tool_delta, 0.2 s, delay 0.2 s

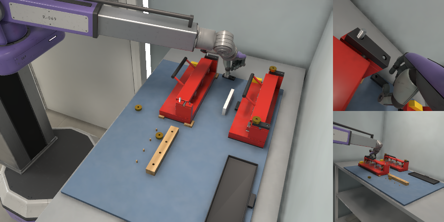R 272 780 1039, 13 99 -7, 51 0 86, 13, tips 17 25 104, 17 70 106, 7 36 87, -9 31 78, -18 32 70. Base. Camera 820, 0 69 72, 100 0 0

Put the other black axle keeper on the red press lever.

R505500525500500500501t500500500i500500500m499500500r500500499l500500500 B500500500
